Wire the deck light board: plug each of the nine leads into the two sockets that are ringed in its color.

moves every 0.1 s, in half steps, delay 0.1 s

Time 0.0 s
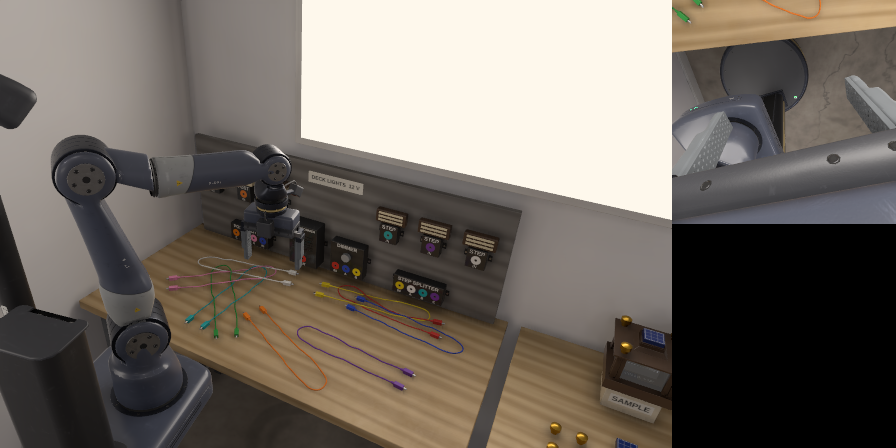C530 R465664483499600500596501470110e391594446

hold
B504501494
B515503479
B529505462
B538506450
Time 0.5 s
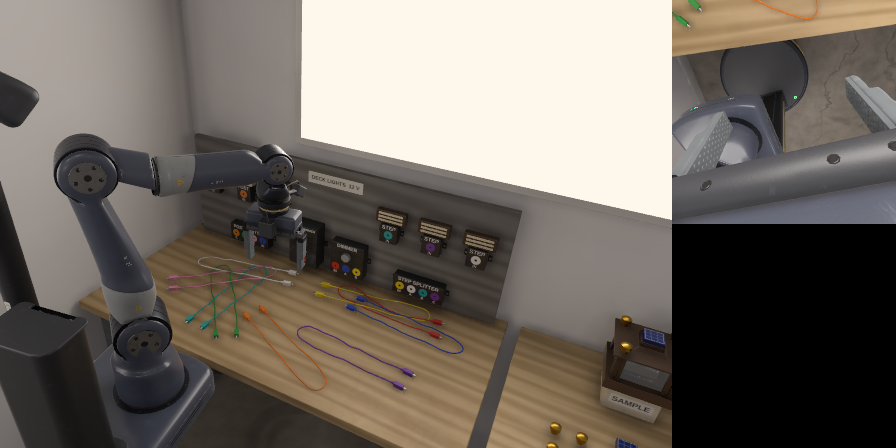C530 R468664484499600500594501465110e392594452

B539506449
B533505456
B520503472
hold
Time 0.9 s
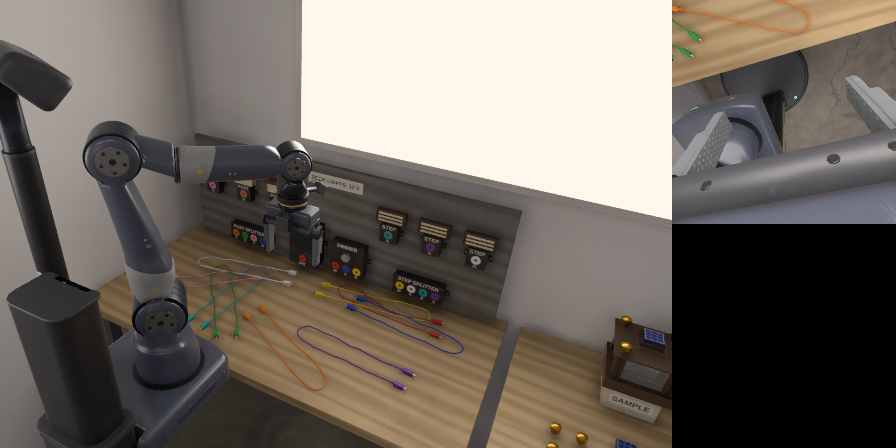C530 R477664490499600499588501453110e397594466

hold
hold
hold
hold
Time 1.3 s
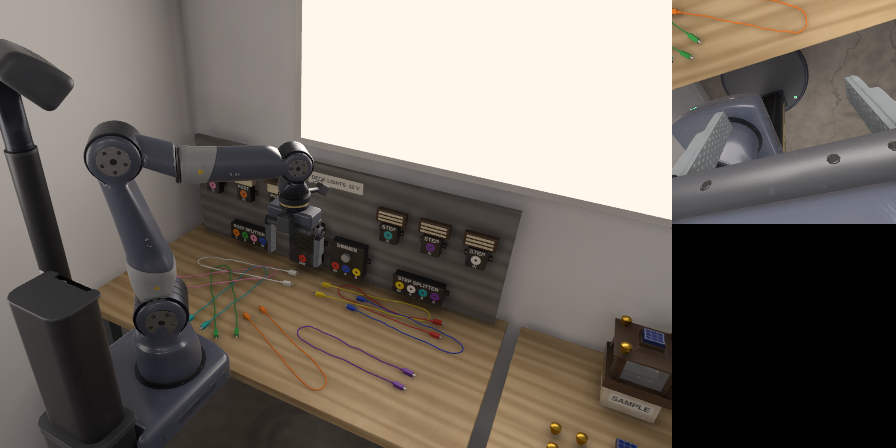C530 R476664488499600500588501453110e397594466

hold
hold
R500502500
R500512500e500512500
R500526500e500526500
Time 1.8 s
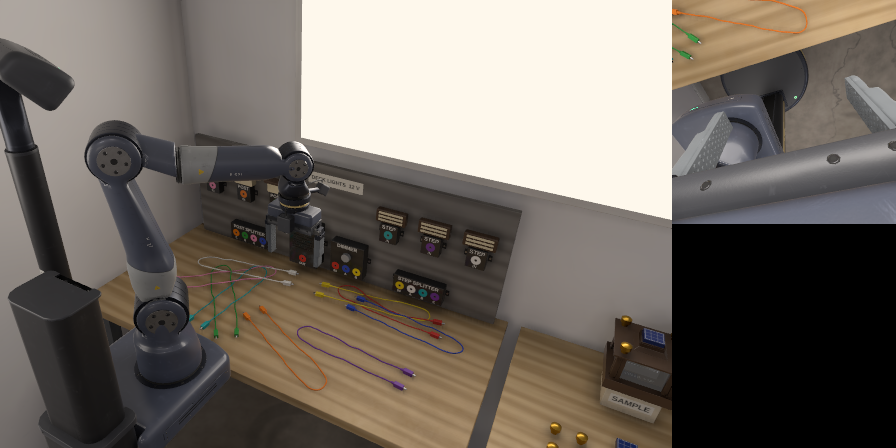C530 R476665488499600500588501453110e397595466

R500538500e500538500
R500548500e502542500
R500552500e502542500
R502544500e500540500
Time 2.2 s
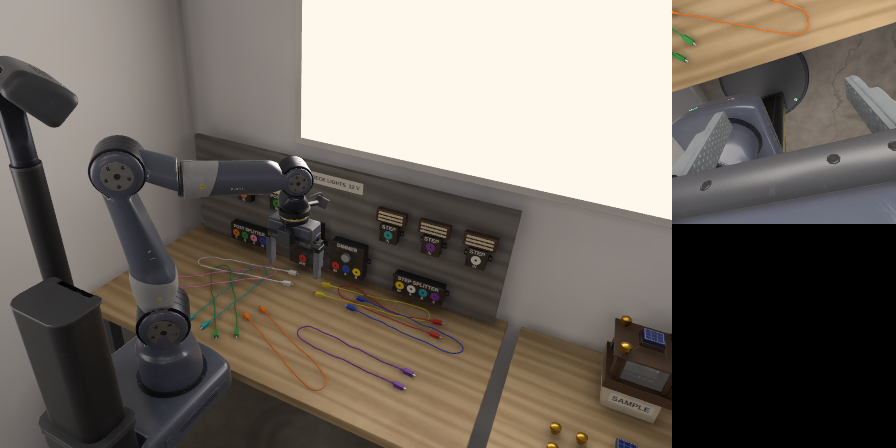C530 R476676488499600500588501453110e397603466

R500538500e500540500
R500538500e500540500
R500540500e500540500
R500538498e500540500
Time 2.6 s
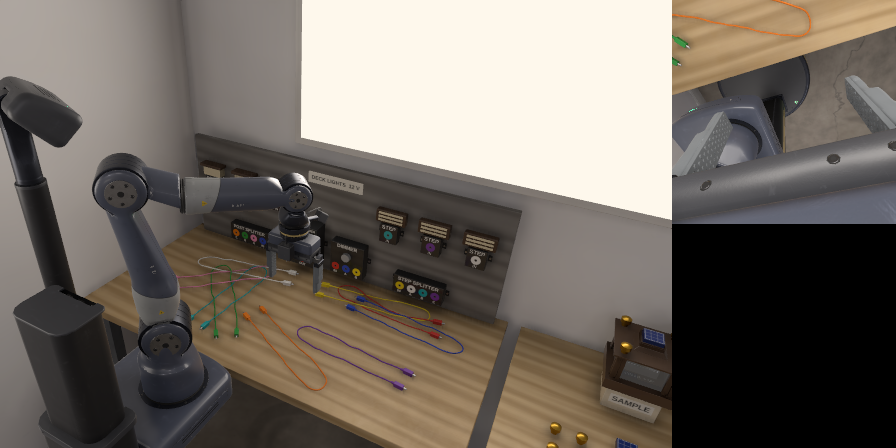C530 R476684489499600500588501453110e397612466

R500538498e500540500
R500538500e500540500
R500536500e500540500
R500524500e498540500
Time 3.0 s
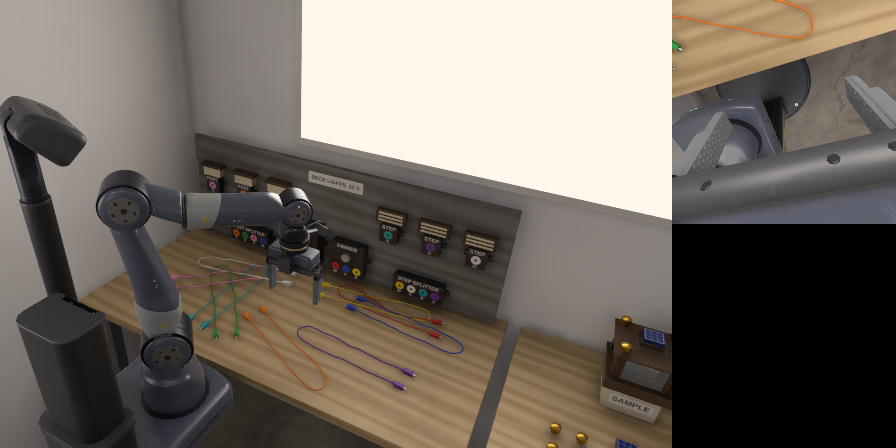C530 R476693488499600500588501453110e397621466

R502510500
hold
R500500500
hold
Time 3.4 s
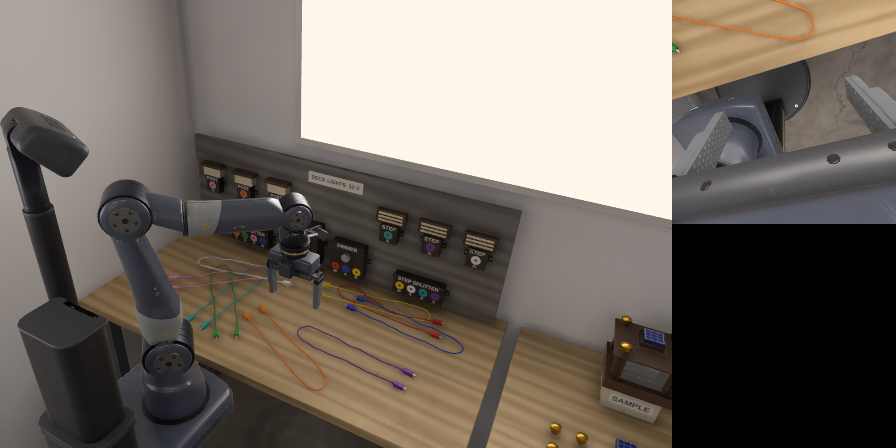C530 R476694488499600500588501453110e397624466

hold
R484510527502502498496
R465522556505506497491
R447530581507508495500
R438534595509508496494
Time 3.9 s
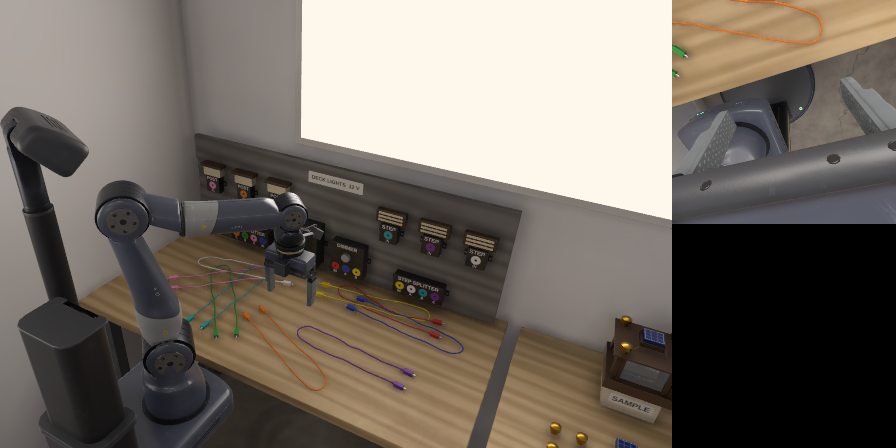C530 R471697496501600502587500450101e394624463

R432538602509510496500
R432540604509510496494
R432540606511510496500
R432540606511510496494
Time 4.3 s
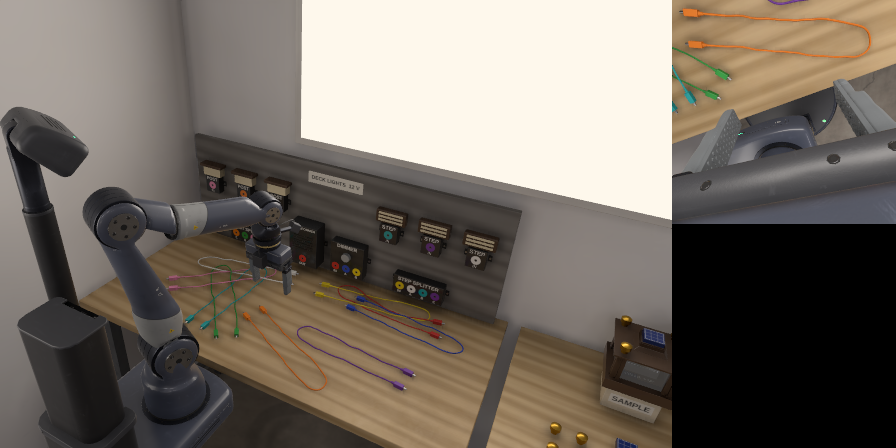C530 R457706518505600507583500444089e396624458

R432540606510510494500
R432538606510510494494
R432538606511510496500
R432540606511510496495
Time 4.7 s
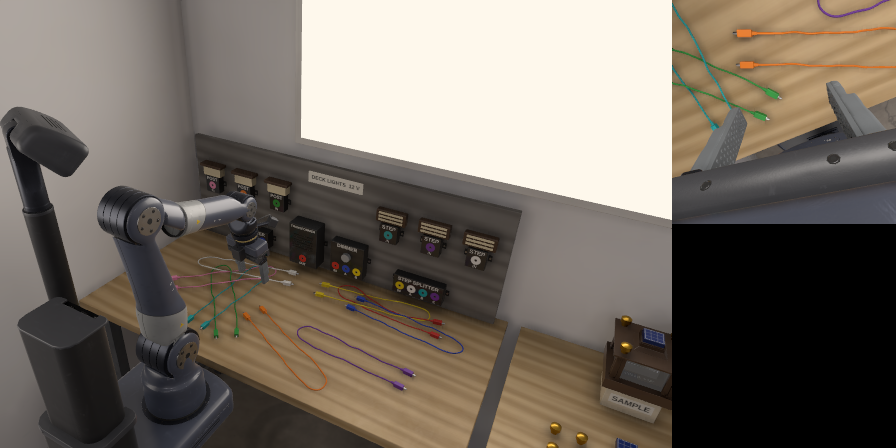C530 R442714541511599513578499438077e404623465

R432540606510510494500
R432540606510510494494
R432540604509508496500
R432538604510508494494
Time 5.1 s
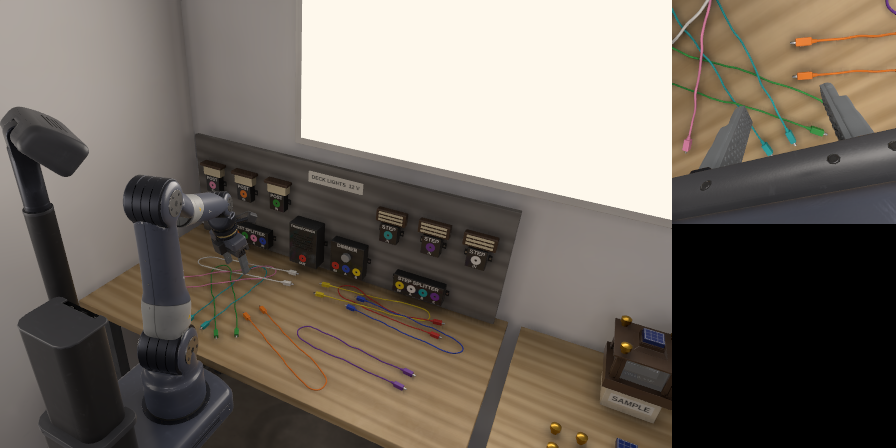C530 R427723563517597517573499432066e408624484

R432538604510510494500
R432540604510510494494
R434540604508510493500
R434540604508510493494
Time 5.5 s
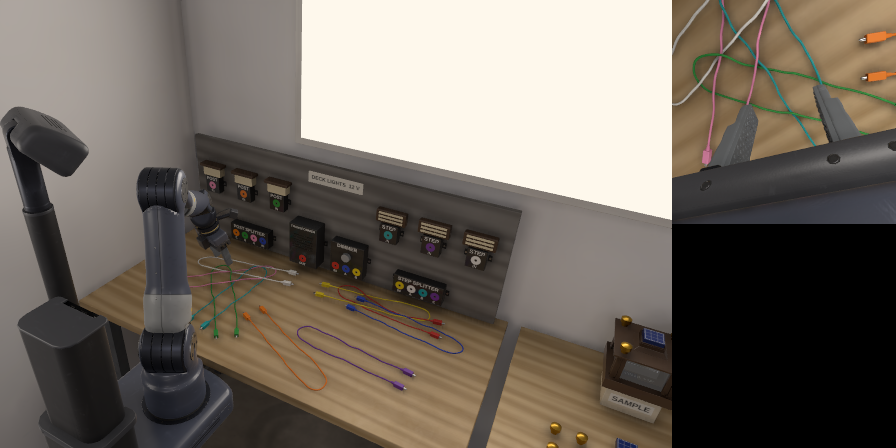C530 R413731586523595521568500427054e403631506

R434538602508510493500
R434538602508510493494
R434538602508510492500
R435538600508510492495
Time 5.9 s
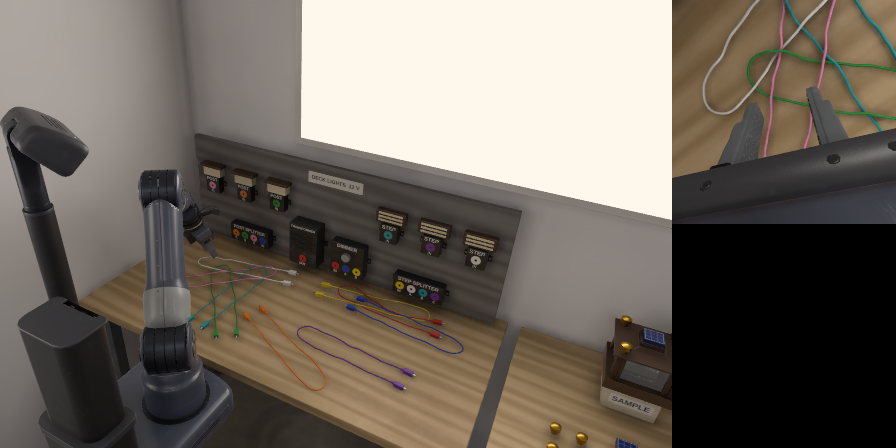C530 R398740609530592523562499422042e393645526

R438536597508508493500
R443534590508508493497
R456526570505506495500
R471518549503504497500
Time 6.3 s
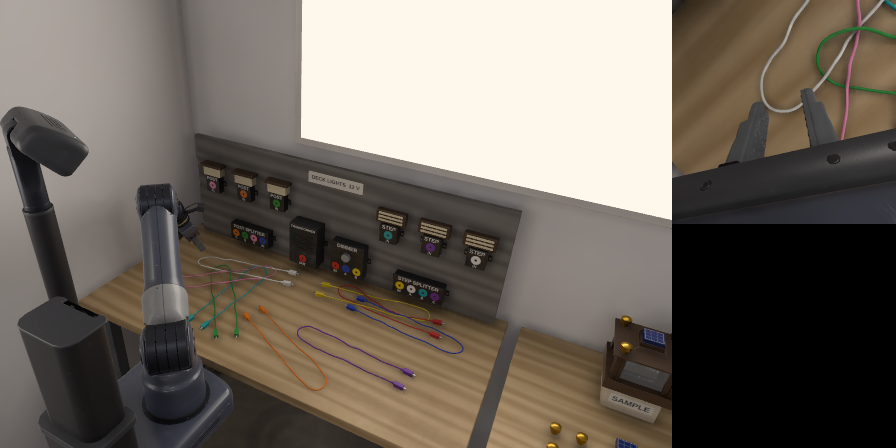C530 R384748629537589525557500418034e384663541

R486508526503502497500
hold
R500498500502500500500
hold
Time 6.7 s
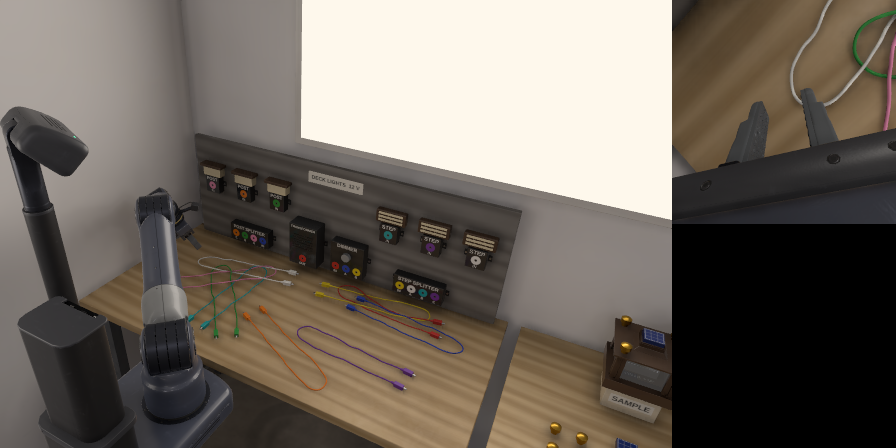C530 R382750634539588526556499417034e382668544

R504500499500500500495
R516516502500502500500
R527534506500504500491
R533548507500504500500
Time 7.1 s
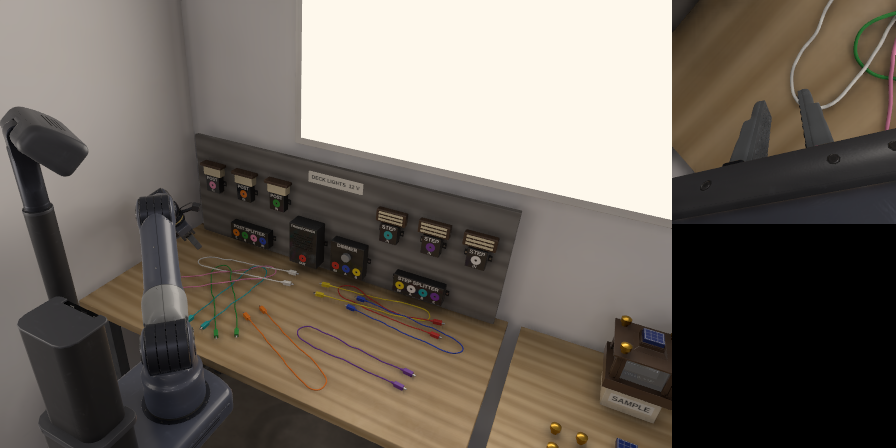C530 R384752635540588525555500416024e384670545

R533552507502504500500
R523548505502504500500
R508538502
R500520498
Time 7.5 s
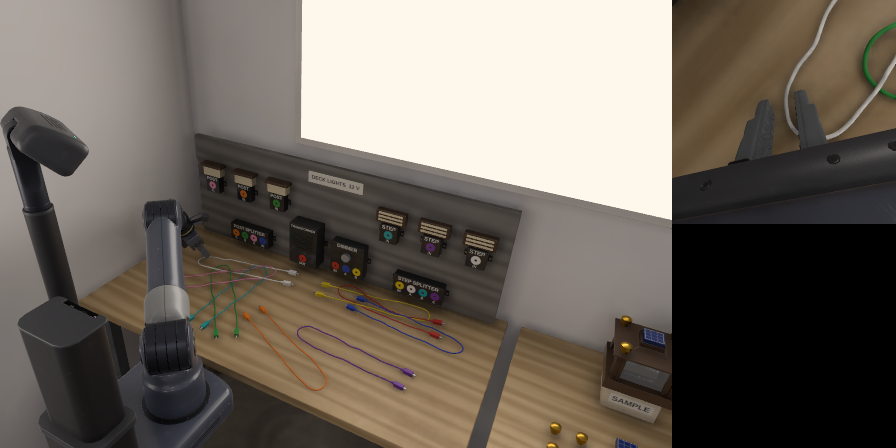C530 R389763637540588524552500415022e385675548

hold
hold
R500506498
R500502498500500502477
hold
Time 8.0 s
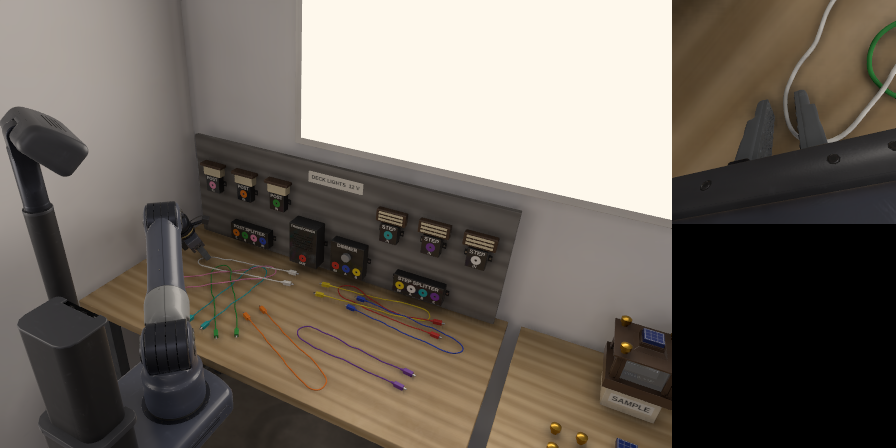C530 R389763637541588525552500415022e385676549

hold
hold
hold
hold
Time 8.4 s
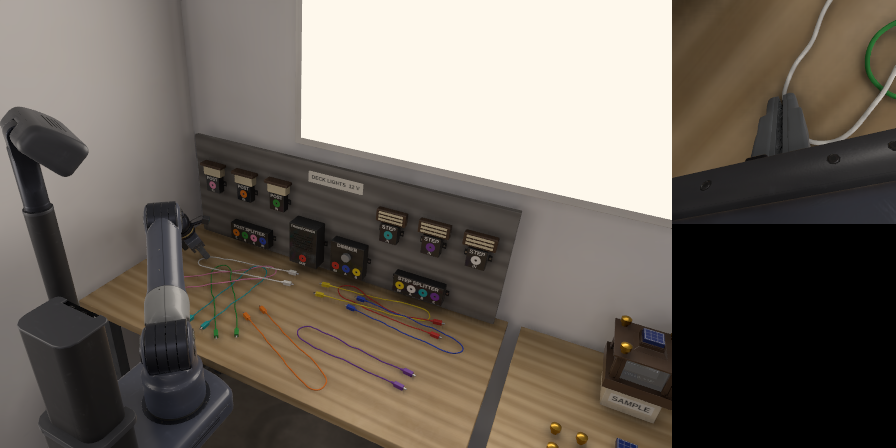C530 R389763636540588524552500415002e385676549

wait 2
R502474498
R505444497
R514416491500496500500
R526402485500494500500
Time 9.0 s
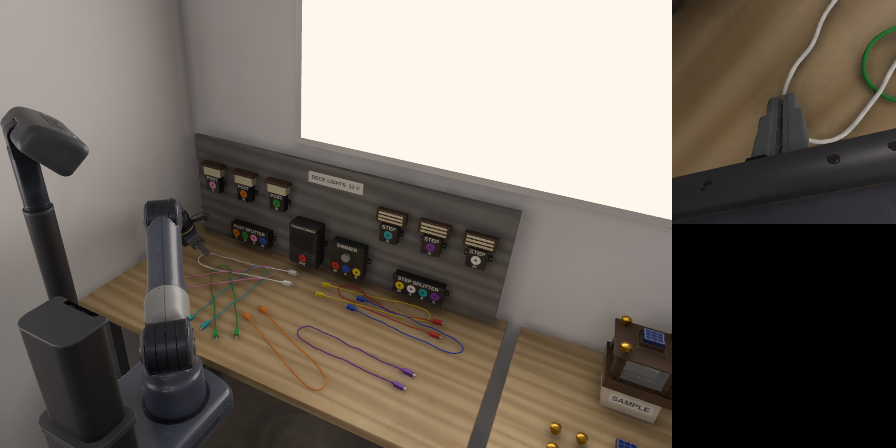C530 R390756636540588525553500415002e387669545

R537392480500494500500
R542386477500494500500
R542386477500492500500
R544384477500492500500
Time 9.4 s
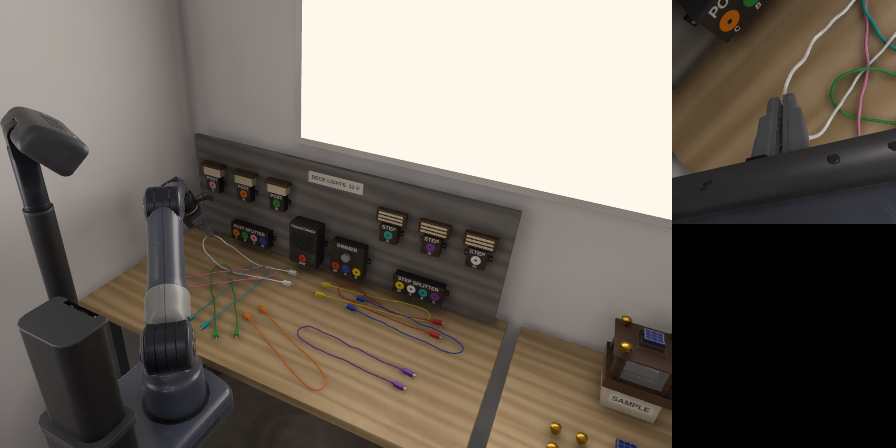C530 R398732632538588527557501418002e393654536

R544386477498492500500
R544386477498492500500
R544384477500492498500
R544386475500492498500
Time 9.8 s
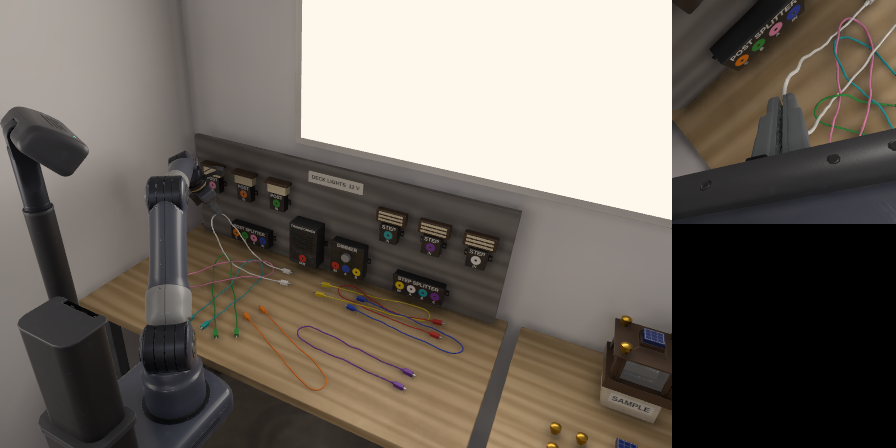C530 R407708628536589529562500422002e398644527

R542386475500492500500
R544386477500494500500
R544386475500494500500
R549390472500492500500
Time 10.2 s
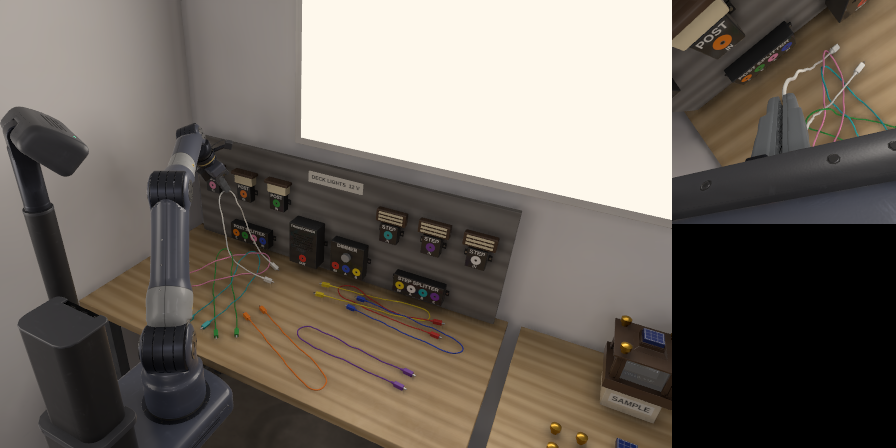C530 R417683623535588531567500425002e403639520

R554394467500490500500
R562402460500490498500
R570412450500492498500
R578424442500492500500
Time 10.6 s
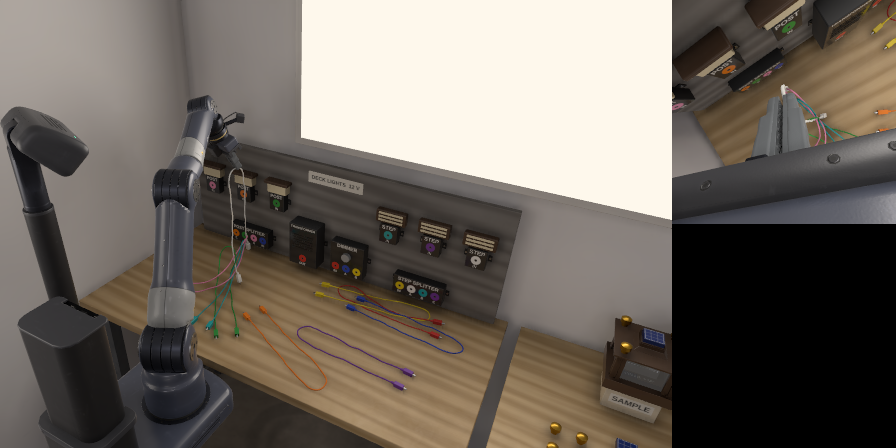C530 R429661616533588534572500431002e408636515

R586438435500490500500
R589450430500490500500
R595460425500492500500
R595468425500492498500
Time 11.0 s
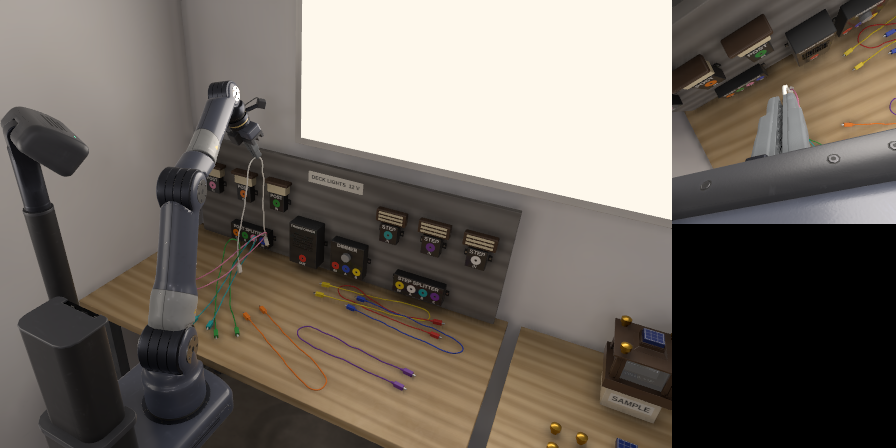C530 R447648601529589536577500436002e415631504

R592474426500492498500
R590476426500492500500
R581478432500494500500
R570480442498494500500
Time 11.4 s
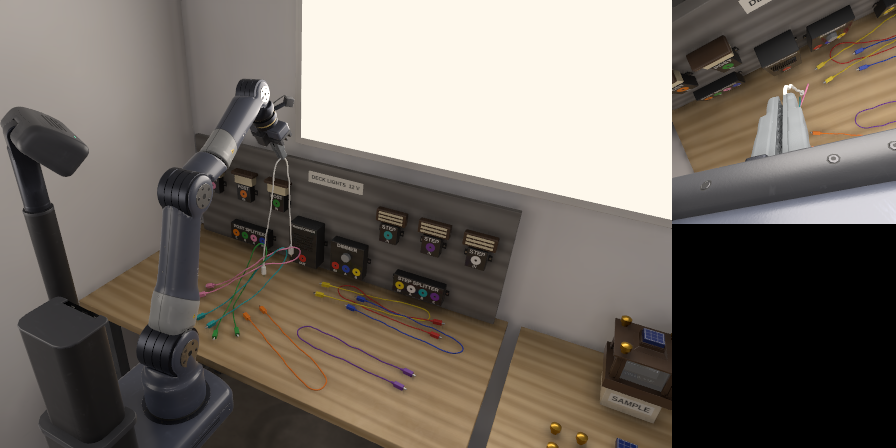C530 R467643586527588538581501441002e419628494

R553484456498494498500
R539488470
R520492482
R506498493500500500500
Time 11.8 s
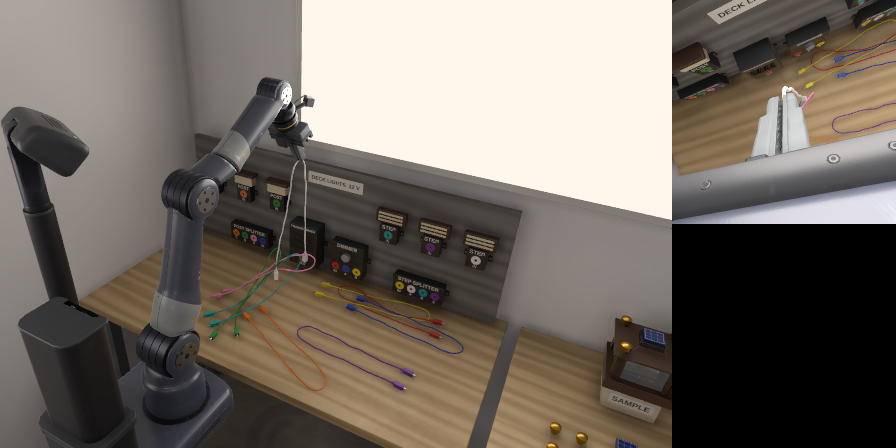C530 R478640577526588539583500444002e422628493

hold
hold
hold
hold
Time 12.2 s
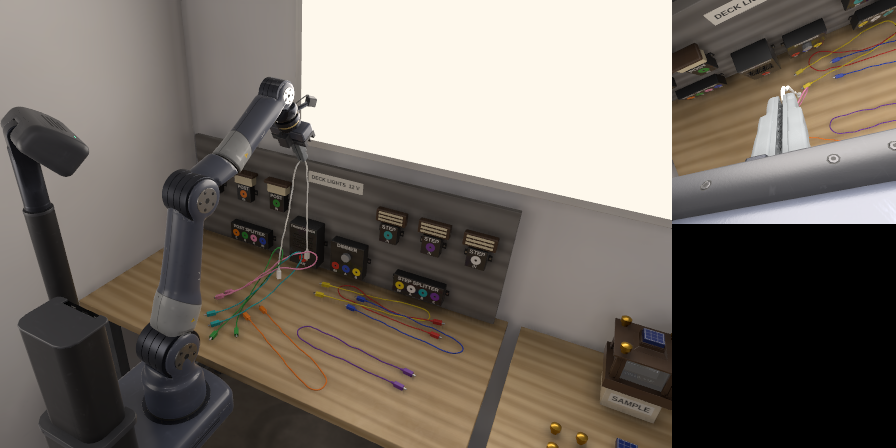C530 R478640577526588539583500444002e422628492

R500498498
R501498496
hold
hold
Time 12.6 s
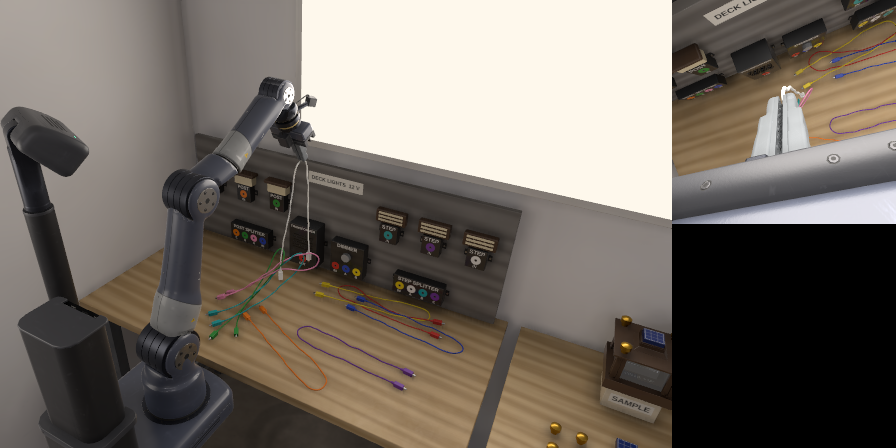C530 R478640577526588539583500444002e422628492

hold
hold
hold
hold
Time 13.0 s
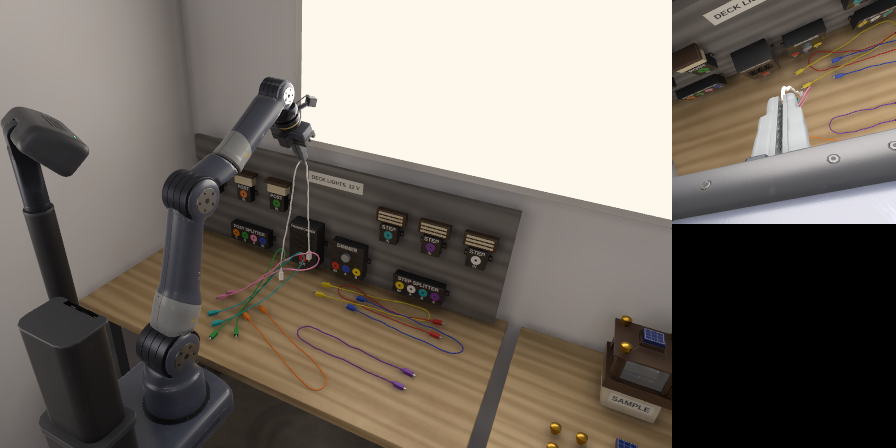C530 R478640577526588539583500444002e422628492

hold
hold
hold
hold
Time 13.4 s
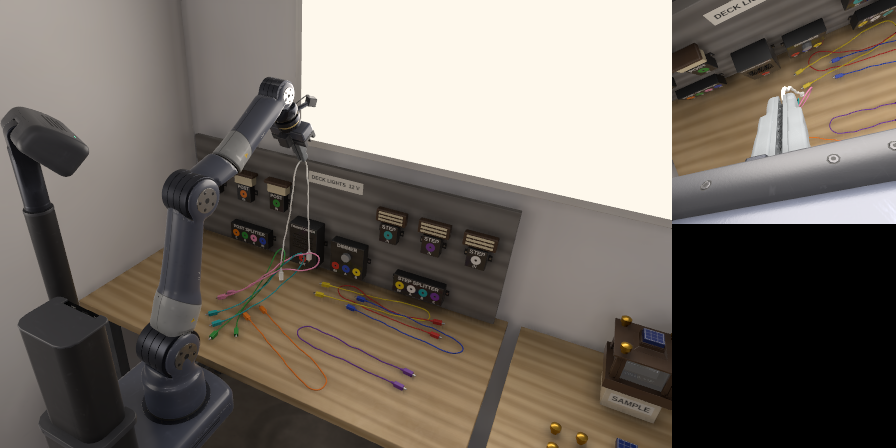C530 R478640577526588539583500444002e422628492

hold
hold
hold
hold
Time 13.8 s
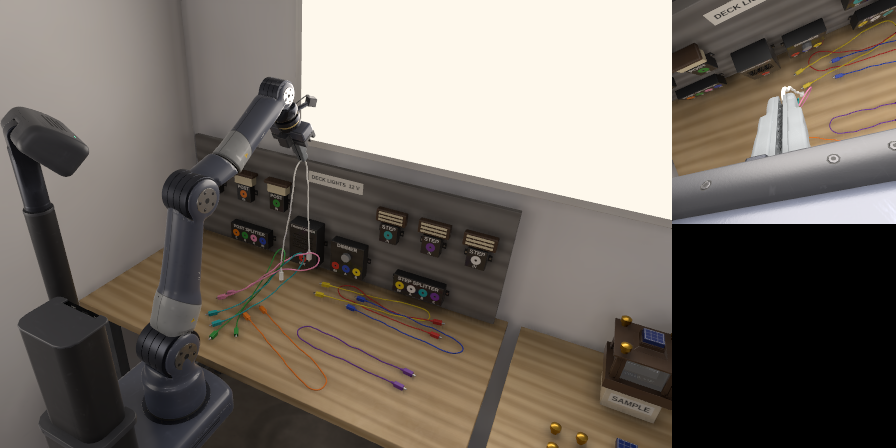C530 R478640577526588539583500444002e422628492

hold
R477494511
R454490525
R435486537
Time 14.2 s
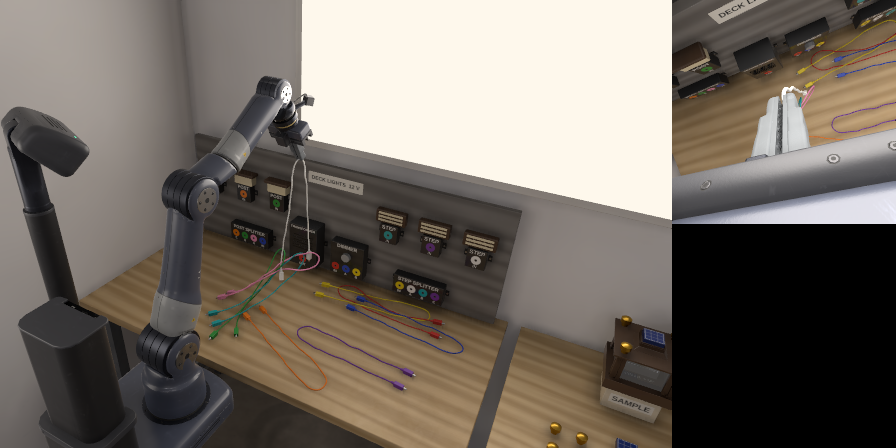C530 R473639580526588539583500444002e420628494

R425484543
R416482547
R415482549
R418484547
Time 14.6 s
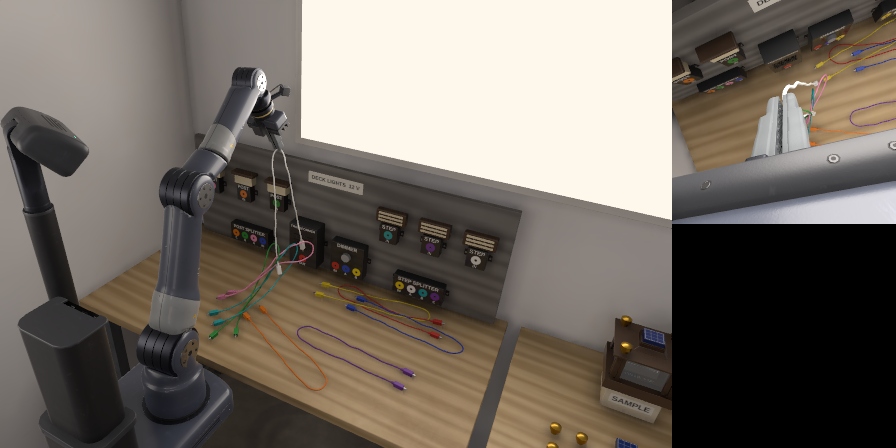C530 R456635590527588539583499444002e417630501

R427486543
R444488533
R460492522
R480494508502500502500
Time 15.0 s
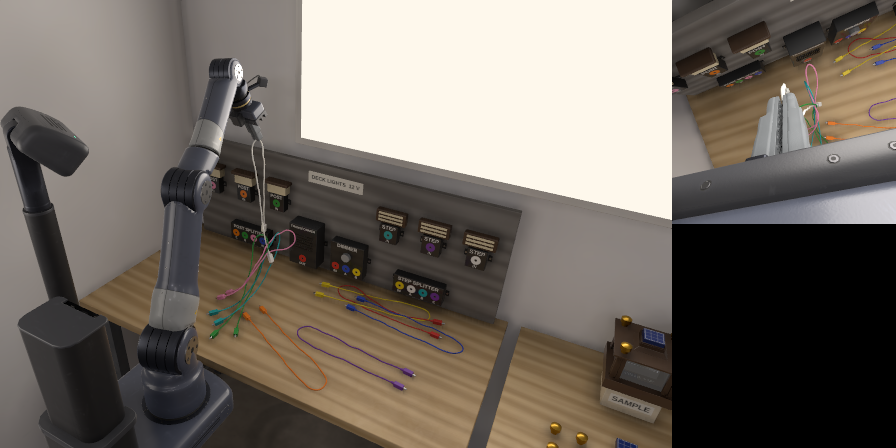C530 R443633598527588539583499444002e414634511

R494496501
hold
hold
hold
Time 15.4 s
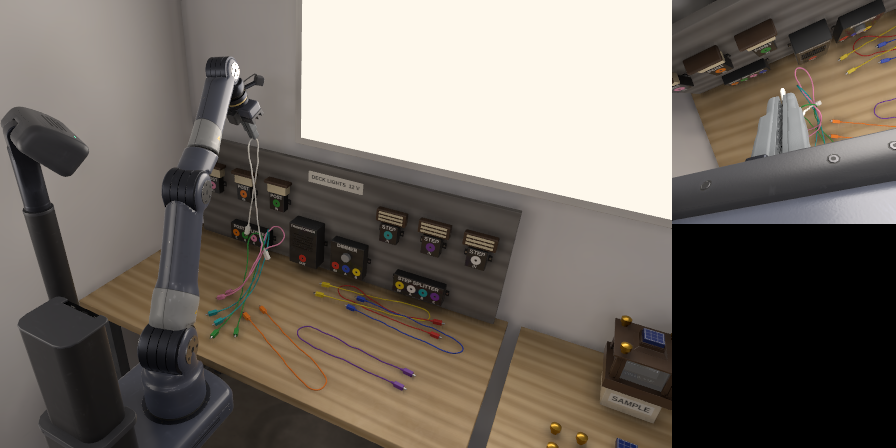C530 R442633599526588539583500444002e414635512

hold
R503498497
hold
hold
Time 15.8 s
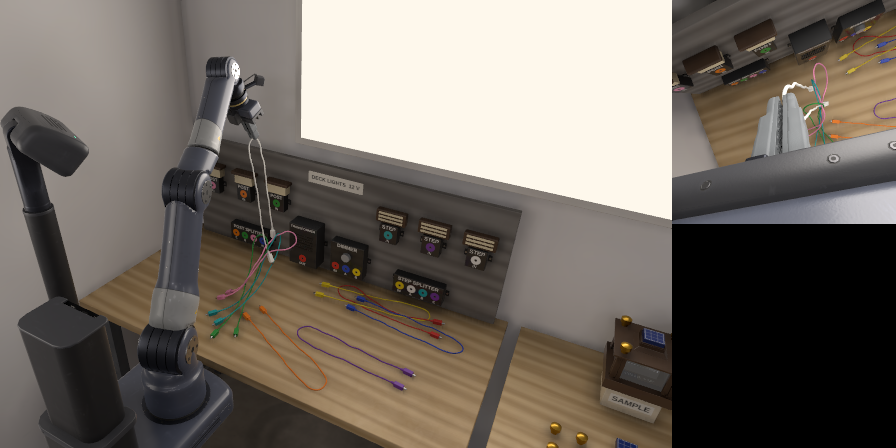C530 R442633598526588539583500444002e414634512

R501498496
hold
hold
hold
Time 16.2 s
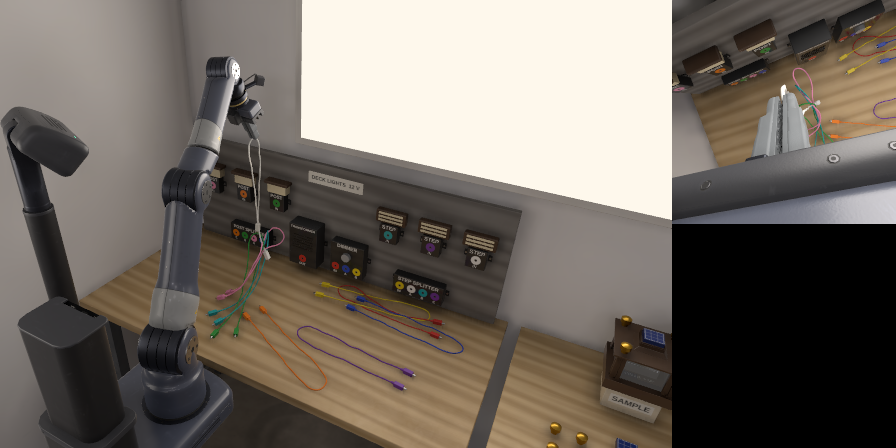C530 R442633598526588539583500444002e414634512

hold
hold
hold
hold
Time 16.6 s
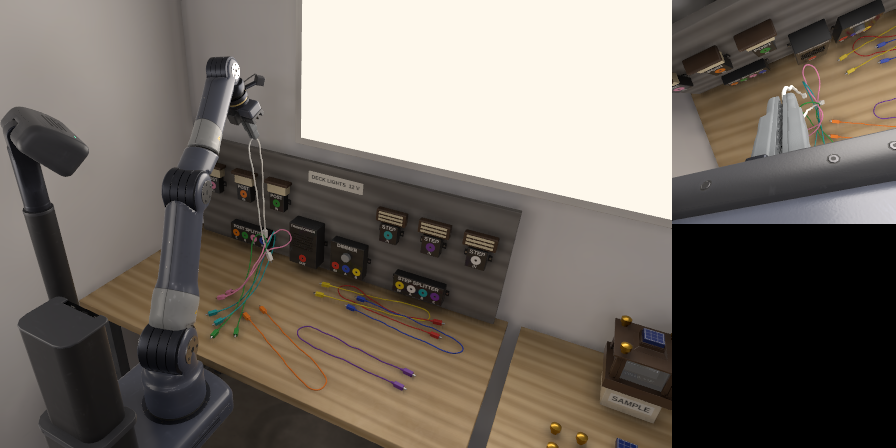C530 R442633598526588539583500444002e414634512

hold
hold
hold
hold
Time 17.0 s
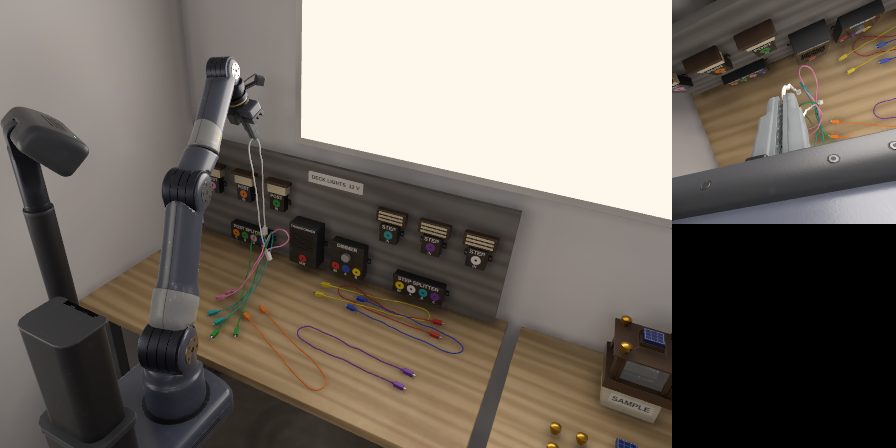C530 R442633598526588539583500444002e414634512

hold
hold
hold
hold
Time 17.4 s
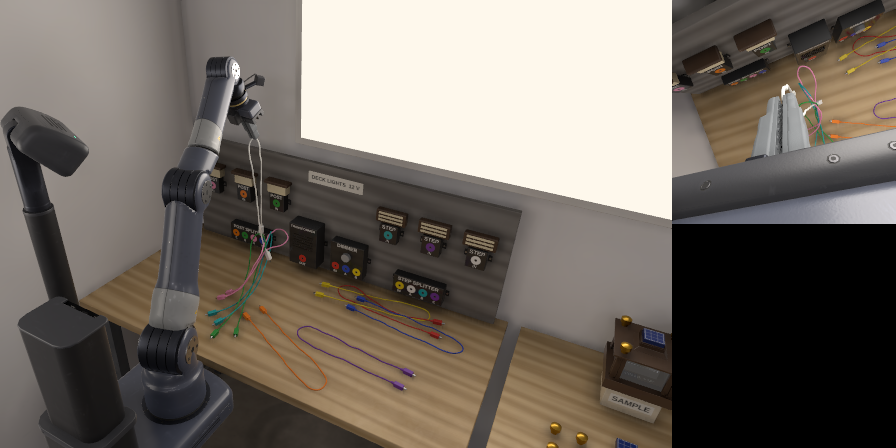C530 R442633598526588539583500444002e414634512

hold
hold
hold
hold
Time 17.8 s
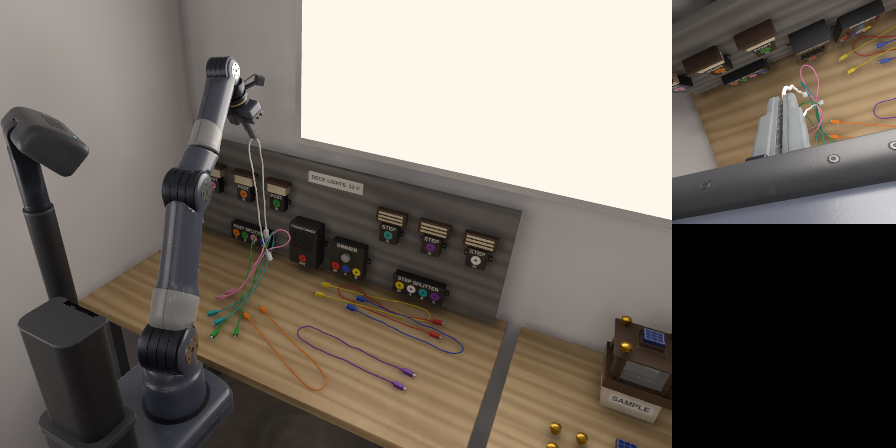C530 R442633598526588539583500444002e414634512

hold
hold
hold
hold
